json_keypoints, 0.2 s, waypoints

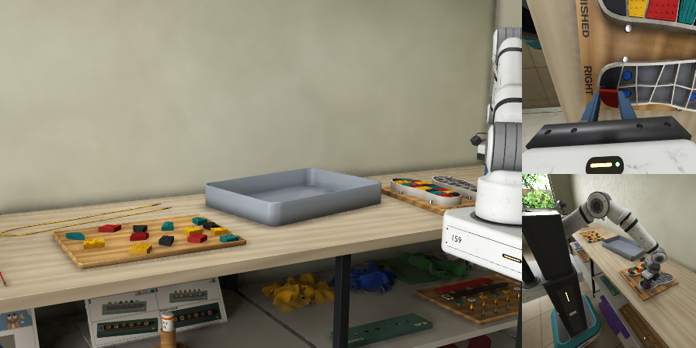R -393 -460 70, 0 0 -100, 3 -100 0, 32. Base. Camera 1242 1019 492, -46 -87 -19, -88 47 1
{"arm": {"points": [-392.9, -459.1, 189.7, -393.5, -433.7, 69.6, -392.0, -485.5, 69.8]}, "base": [0.0, 0.0, 0.000]}

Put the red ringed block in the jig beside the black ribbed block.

{"arm": {"points": [-392.1, -458.8, 181.4, -392.8, -436.0, 61.3, -391.4, -482.7, 61.5]}, "base": [0.1, 0.0, 0.000]}
